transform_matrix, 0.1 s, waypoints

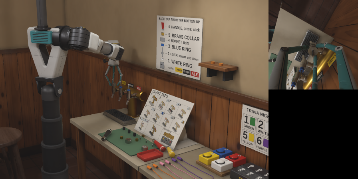R 708 -29 237, 0 1 -100, 83 -55 -1, 40, tips 0 -26 199, 25 6 198, -19 21 199. Base. Camera -1595 -1310 882, 87 42 -25, 43 -90 0
matrix: 0.553 0.833 -0.003 0.708 0.833 -0.553 0.005 -0.029 0.003 -0.005 -1.000 0.237; gripper: 0.040; thumb: 0.000 -0.026 0.199; index: 0.025 0.006 0.198; middle: -0.019 0.021 0.199
base: 0.000 0.000 0.000

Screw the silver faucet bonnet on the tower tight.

matrix: 0.542 0.841 -0.003 0.708 0.841 -0.542 0.003 -0.029 0.001 -0.004 -1.000 0.237; gripper: 0.052; thumb: 0.000 -0.031 0.200; index: 0.029 0.017 0.199; middle: -0.025 0.018 0.200
base: 0.000 0.000 0.001
